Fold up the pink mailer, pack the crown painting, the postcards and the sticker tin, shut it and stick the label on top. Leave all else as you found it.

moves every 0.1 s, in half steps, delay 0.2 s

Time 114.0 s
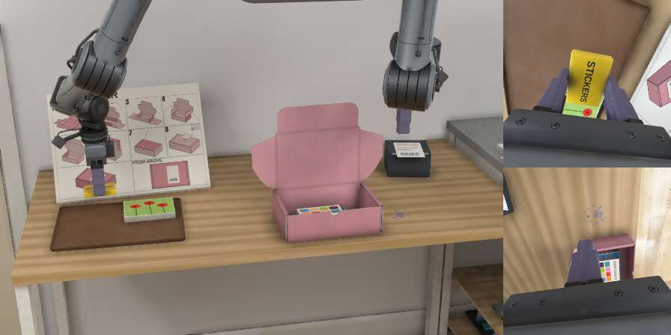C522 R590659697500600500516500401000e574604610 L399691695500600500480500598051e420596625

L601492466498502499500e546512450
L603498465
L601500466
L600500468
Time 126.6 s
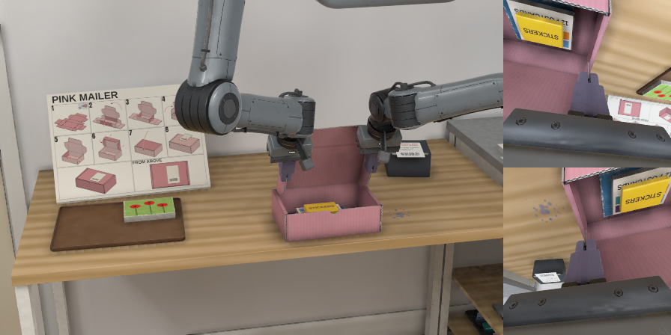C522 R568676678492587549401498487002e639601604 L516676670492586550402502481002e477600573

R506528487531494501500 L499530483529506509500
R505518491518496500500 L501518490517504505500
R503506497506500500500
hold
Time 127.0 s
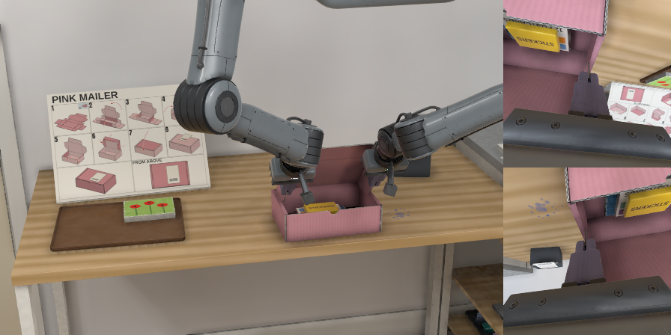C522 R569682674488572568402501482002e639599600 L516682666489572568401499485002e477599569

hold
L500502500500500500513
hold
hold
hold
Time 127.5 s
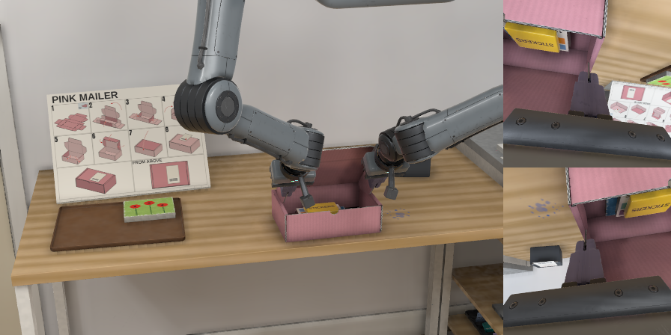C522 R569683674489572569402501482002e639599600 L516682666489572569401499486002e477599569

hold
hold
hold
hold
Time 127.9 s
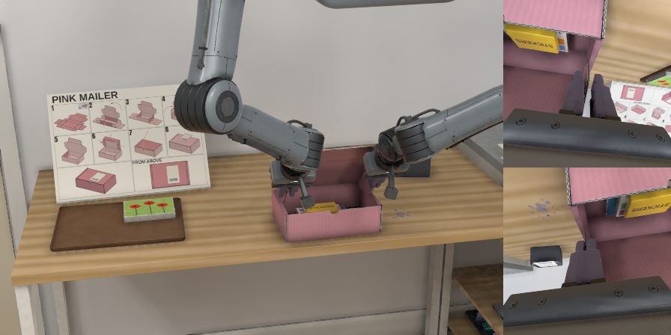C522 R569683674489572568402501482002e639600600 L516683666489572569401499486015e477599569

L501494496
L504474477
L503458457500502500500
L478468462496512507500
L448488478492526515500e422476495
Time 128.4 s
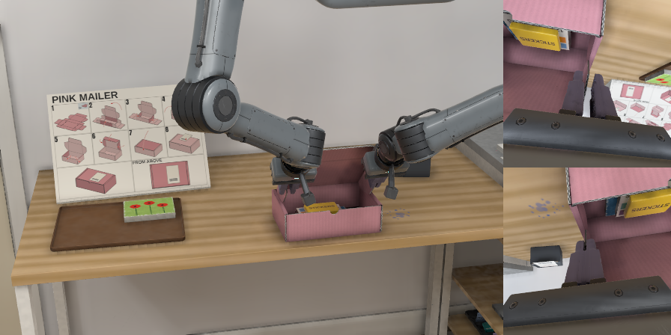C522 R569683674489572568402501483002e639599600 L516679662490572569401499486015e477597567

R497500500 L431498490490530518500e407472509
L433500494488530519500
L443500511488532516500
L450500530488532516500
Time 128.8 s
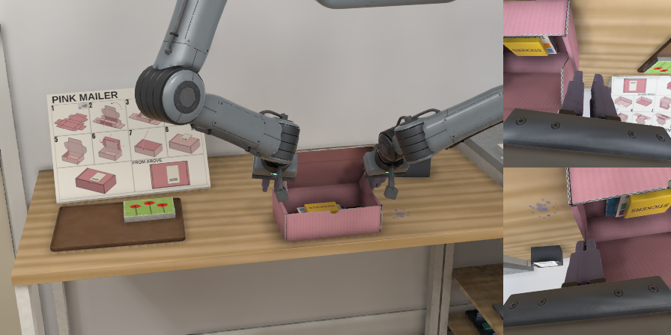C522 R569683674489572568401501483002e639600600 L505676657494575566401488505015e462592564

L465500552490530518500
L486500562490530518500
L493500566490530518500
L493500566490530518500
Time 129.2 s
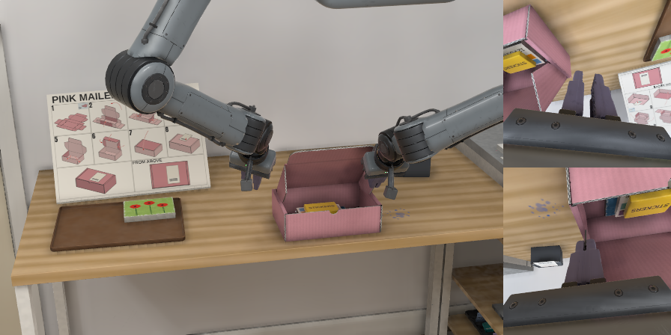C522 R569683674489572569401501483002e639600600 L496676665499580560408476530015e448588571

L494502567488532516500
L499502565488532516500
L506500563490530518500
L518502561490530518500
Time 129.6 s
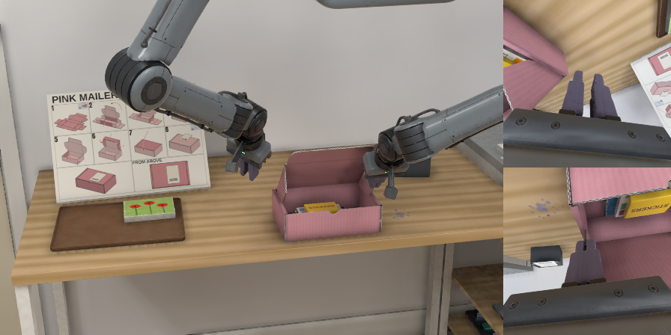C522 R569683674489572568402501483002e639600600 L495676680501584554422467553015e446590584

L536504550487530518500
L552506538487530518500
L561508524490532518500
L564508519490532518500
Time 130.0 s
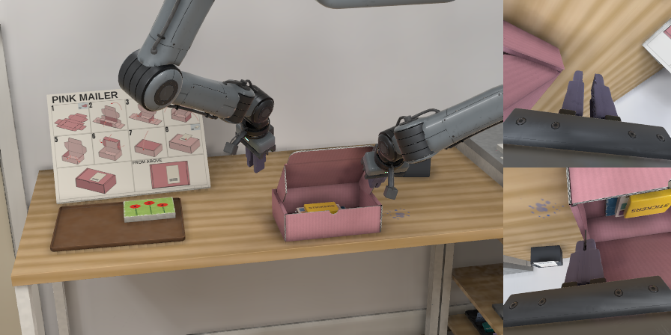C522 R569683674489572568402501483002e639600600 L500677693500589546442463572015e449594598

L563508516488530516500
L565506517488530516500
L565508514490530518500
L565514514491528516500
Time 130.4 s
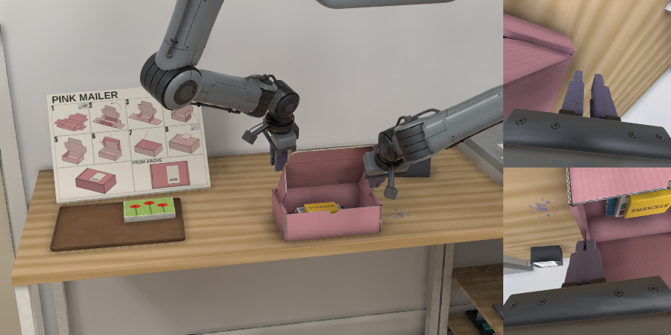C522 R569683674489572569402502483002e639600600 L515679697498592539466463587015e458598610

L575528515494518510500
L579538516
L553538509
L516530503
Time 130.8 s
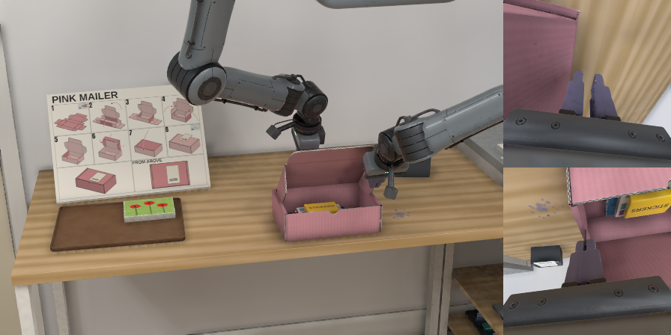C522 R569683674489572569402501483002e639600600 L531684700495594534486466593015e469599622

R497500500 L497518500
hold
hold
hold
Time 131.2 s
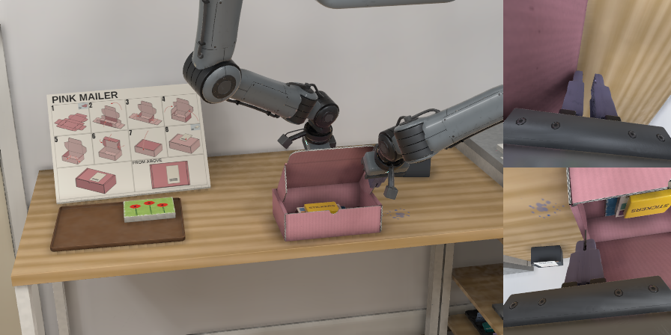C522 R569683674489572569401501483002e639600600 L535689701495594534485466593015e477600627

R498500499500500500513 L498500499500500500485
hold
hold
hold
hold
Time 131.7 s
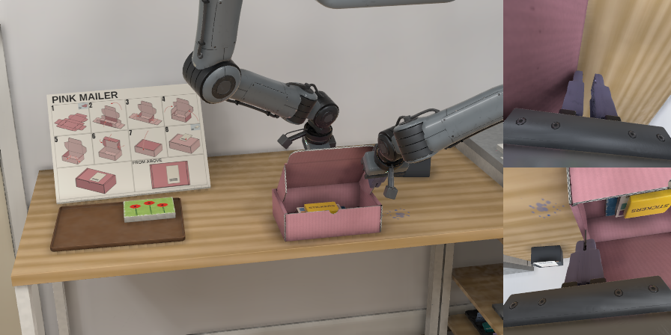C522 R569682674489572568401502483002e639600600 L535689701495594534485466593011e477600627

hold
R501496496
R505472473
R509444447
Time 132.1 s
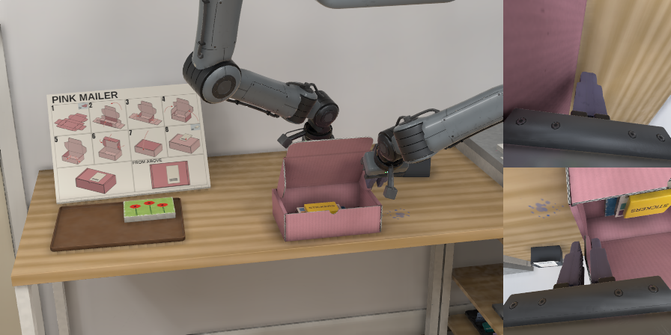C522 R569683674489572568401501483015e639600600 L535689701495594534485466593000e477600627

R513434434
R511434435e533474465
R510434437502500501500e530474465
R506440439500500500500 L500506503
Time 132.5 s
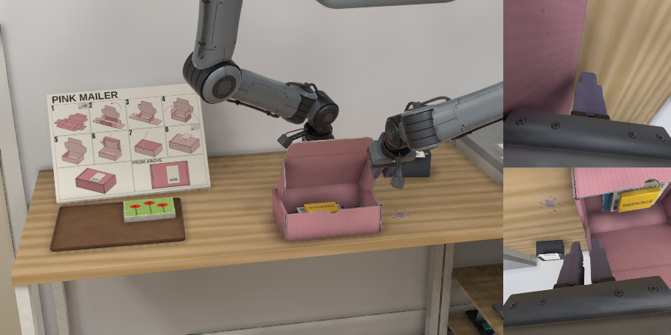C522 R571670663489572568402501483015e644596593 L535689701495594534485466593000e477600627

R481470452489500498500 L500536518
R457502467479502497500 L498566533500502500500
R443514477474502496500 L497564534
R442518473474502496500 L497552521503500500500
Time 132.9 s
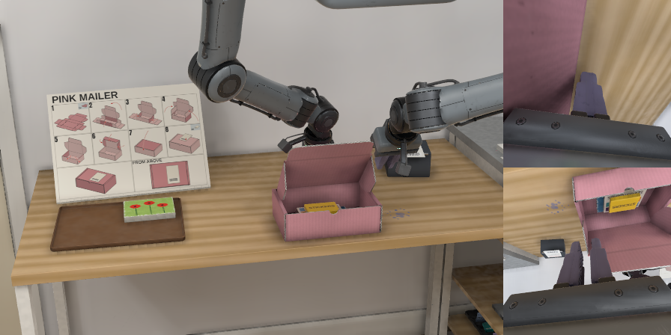C522 R569661651489576564402501483015e647591585 L535695703495594533485466593000e479600628

R444518470474502496500 L496542510
R443516471471502496500 L498536506
R444516472471502496500e422512501 L496530507
R448520478476500497500 L496524507
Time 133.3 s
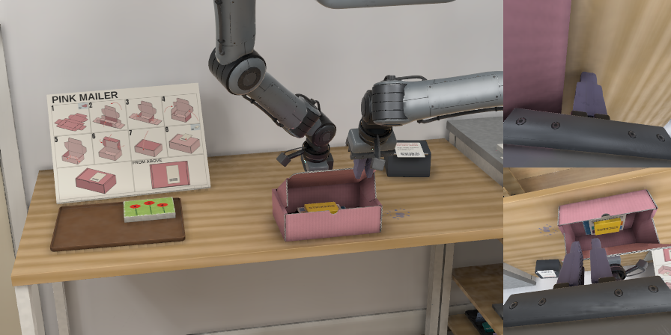C522 R556665645493588547401500484015e631595582 L535705708496594533486467593000e490598635

R464544511486500498500
R482564542 L497510503
R497546537
hold
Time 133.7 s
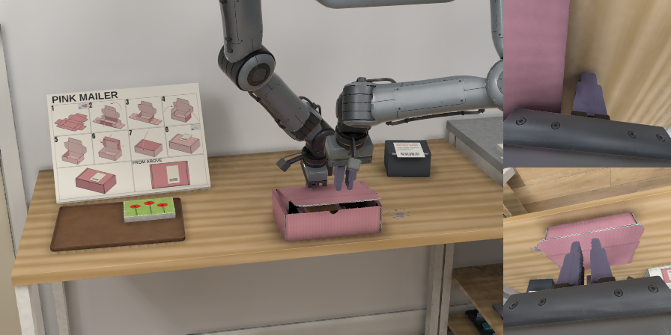C522 R546673645495594534401500485015e616598584 L535708709496594532486467593000e495597637

R502502501
R500500500
R500506500 L497504500
R498544496 L497504497
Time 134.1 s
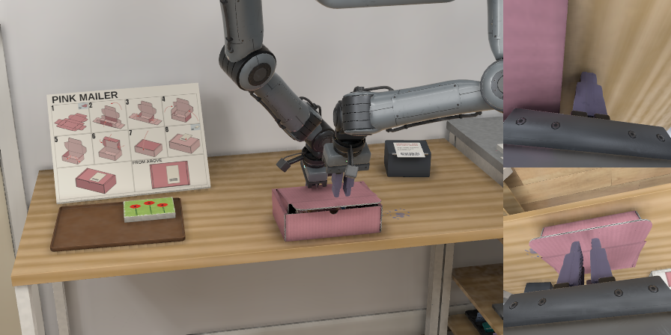C522 R546677648495594534401500485015e615599587 L535708709496594533486467593000e495597638

R497584492500502500500 L497506495
R497596492 L497506492
R498590496 L496504489503502500500
R499584502 L500498494503502500500
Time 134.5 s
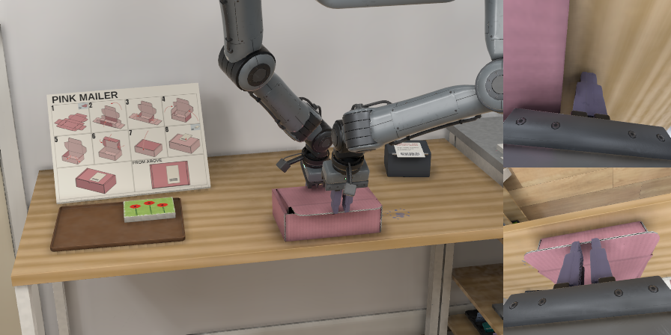C522 R546690647495594534401500486015e613600588 L535709709496594533486467593000e495597637

R500576503
R501558498 L500498497
R503534503
R502516507 L500498500
